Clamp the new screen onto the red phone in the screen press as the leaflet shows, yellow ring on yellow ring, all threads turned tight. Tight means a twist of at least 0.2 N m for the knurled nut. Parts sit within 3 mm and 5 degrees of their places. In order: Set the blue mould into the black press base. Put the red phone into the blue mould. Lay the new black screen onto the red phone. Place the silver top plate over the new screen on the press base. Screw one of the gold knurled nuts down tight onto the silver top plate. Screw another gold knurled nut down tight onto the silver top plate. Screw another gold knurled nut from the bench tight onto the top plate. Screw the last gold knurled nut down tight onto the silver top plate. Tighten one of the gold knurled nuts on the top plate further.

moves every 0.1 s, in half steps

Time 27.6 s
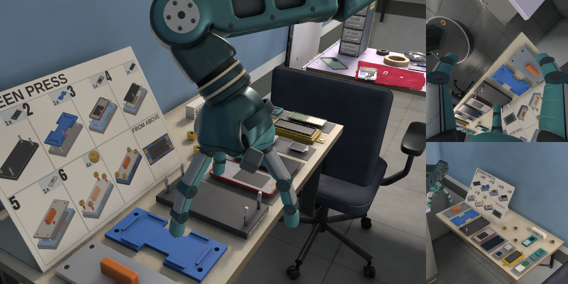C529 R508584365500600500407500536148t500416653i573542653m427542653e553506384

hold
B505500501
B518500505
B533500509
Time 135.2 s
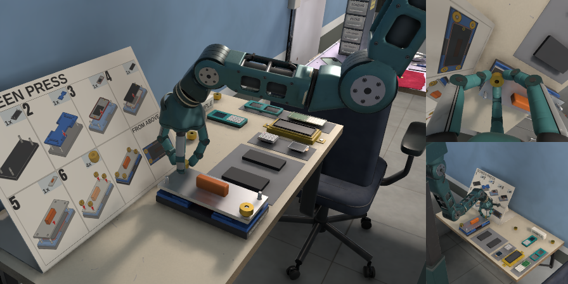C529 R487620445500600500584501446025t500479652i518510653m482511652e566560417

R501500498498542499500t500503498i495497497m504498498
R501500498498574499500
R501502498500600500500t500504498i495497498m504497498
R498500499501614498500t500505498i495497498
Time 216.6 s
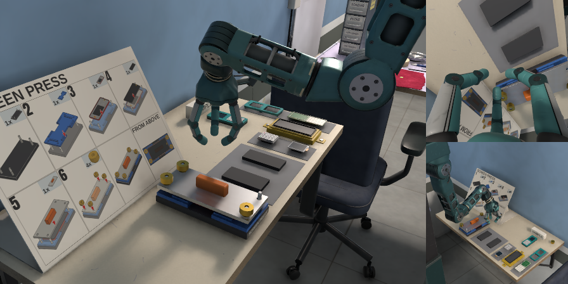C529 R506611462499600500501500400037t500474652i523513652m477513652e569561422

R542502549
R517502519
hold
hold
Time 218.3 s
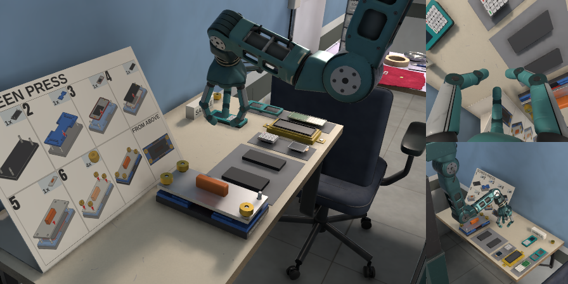C529 R510611487499600500486500401037t500474652i523513652m477513652e563562433

B546497425
B548497422
B547497425
B544497427
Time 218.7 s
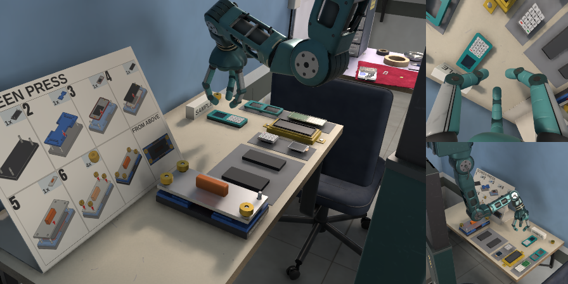C529 R513611515499600500465500406037t500474652i523513652m477513652e553562452

B539497434
B534498444
B527498458
R501498496 B518499472
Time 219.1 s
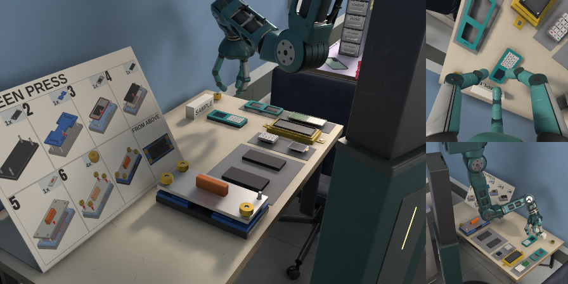C529 R519612536499600500450500414037t500474652i523513652m477513652e548562466

B509499486
R499498496
hold
hold
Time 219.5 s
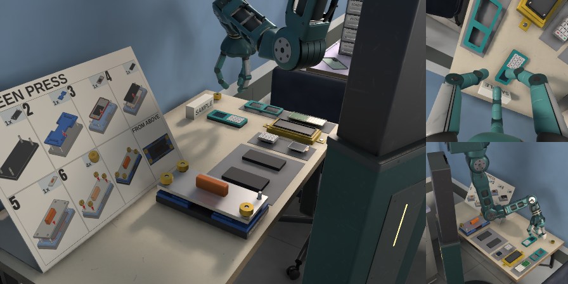C529 R520612539499600500448500415037t500474652i523513652m477513652e547562469

hold
hold
R489502526 B500500500
R477500552
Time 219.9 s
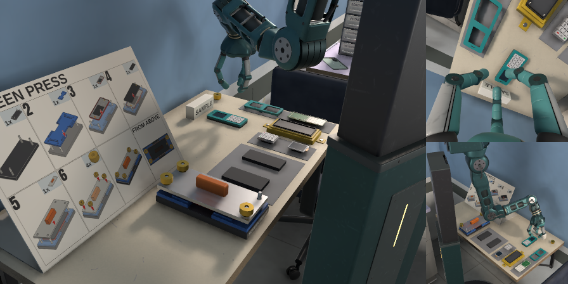C529 R519612540499600500448500415037t500474652i523513652m477513652e546562470

R466498576
R462500589
R459502594501498498500
R463506587
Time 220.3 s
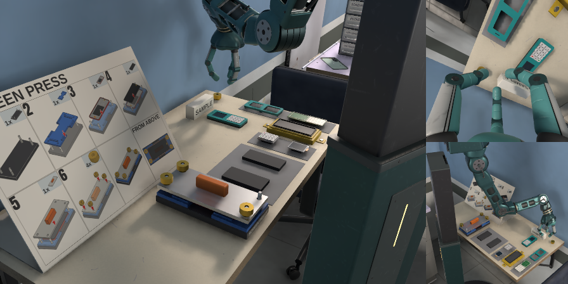C529 R512612558500600500448500415037t500474652i523513652m477513652e537556486

R471516567
R481526545
R490528522
R495522509
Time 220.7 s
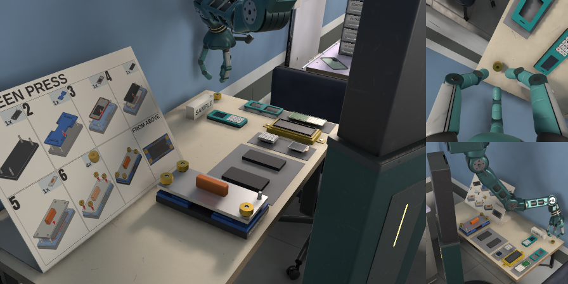C529 R507616568500600500448500414037t500474652i523513652m477513652e531549497

R499514502500500500500
hold
hold
hold
hold
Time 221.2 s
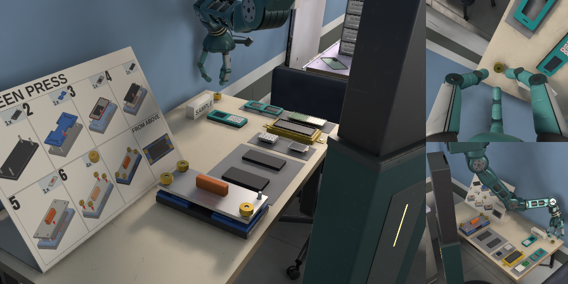C529 R507618569500600500448500414037t500474652i523513652m477513652e531548497

hold
R501524496
R500548494
R500558494
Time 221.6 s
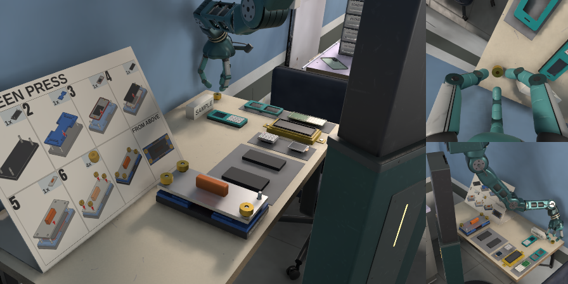C529 R507624568500600500448500414037t500474652i523513652m477513652e531548498

R498552499
R500538500
R500522500
hold
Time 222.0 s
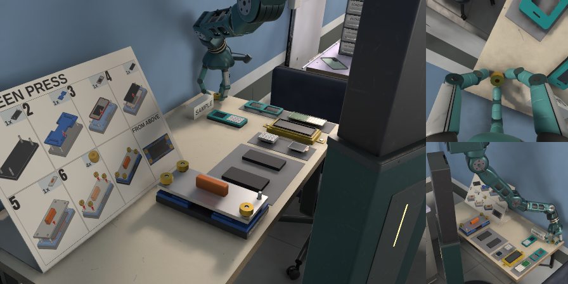C529 R507631568500600500448500414037t500474652i523513652m477513652e529545501

R500502500
hold
hold
Rt500503500i498499500m502499500
Rt500505500i496498500m506496500
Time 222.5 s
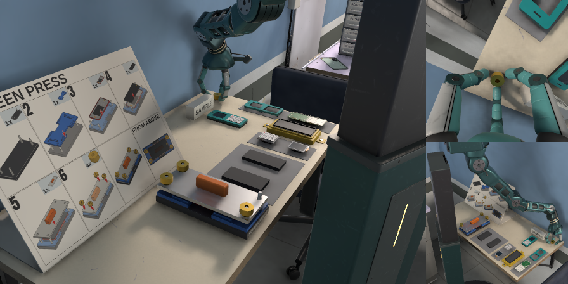C529 R507631568500600500448500414036t500474652i523513652m477513652e529545501

Rt500505500m508495500
Rt500505500i496498500m504498500
Rt500505500i496498500m504498500
Ri496498500
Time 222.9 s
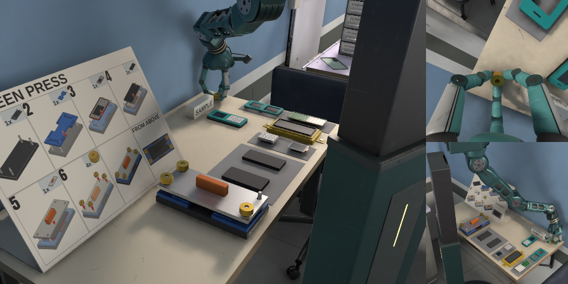C529 R507631568500600500448500414025t500480653i519511653m483510652e529545501

Rt500502498i496498498m504498498
Rt500506496i491495495m509495495
Rt500510494i487492492m514492492
Rt500510496
